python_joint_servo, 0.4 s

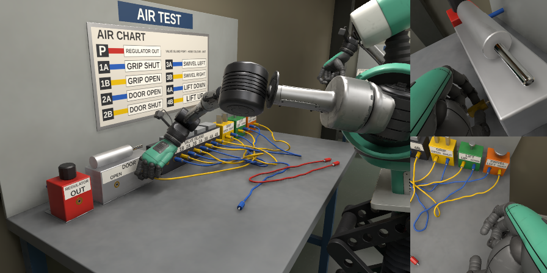R joints 141 109 -85 116 -74 108 -143, 309 -423 283, -18 40 -90, 93 -21 -29, 20, tips 16 22 106, 17 72 108, 6 43 74, -10 40 66, -22 40 59. L joints 113 32 -125 74 -112 79 -39, 665 308 31, 31 1 -95, -5 -100 -3, 1, tips 18 -35 106, 19 -57 107, 6 -45 62, -10 -43 56, -22 -42 51. Torso joints 196. Base. Camera 35 917 404, 54 -80 -27, -83 -56 0
right.servo_j([2.469, 1.897, -1.488, 2.031, -1.292, 1.887, -2.496])
right.gripper.move(0.020)
right.move_thumb(0.016, 0.022, 0.106)
right.move_index(0.017, 0.072, 0.108)
right.move_middle(0.006, 0.043, 0.074)
right.move_ring(-0.010, 0.040, 0.066)
right.move_little(-0.022, 0.040, 0.059)
left.servo_j([1.980, 0.555, -2.188, 1.298, -1.958, 1.387, -0.683])
left.gripper.move(0.001)
left.move_thumb(0.018, -0.035, 0.106)
left.move_index(0.019, -0.057, 0.107)
left.move_middle(0.006, -0.045, 0.062)
left.move_ring(-0.010, -0.043, 0.056)
left.move_little(-0.022, -0.042, 0.051)
torso.move(0.196)
base.move(0.000, 0.000, 0.000)

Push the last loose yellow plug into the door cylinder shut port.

right.servo_j([2.468, 1.893, -1.490, 2.029, -1.293, 1.884, -2.495])
right.gripper.move(0.021)
right.move_index(0.016, 0.072, 0.108)
right.move_middle(0.006, 0.044, 0.074)
right.move_little(-0.021, 0.039, 0.059)
left.servo_j([1.962, 0.531, -2.179, 1.232, -1.949, 1.372, -0.720])
left.move_thumb(0.019, -0.057, 0.091)
left.move_index(0.024, -0.034, 0.090)
left.move_little(-0.022, -0.042, 0.050)
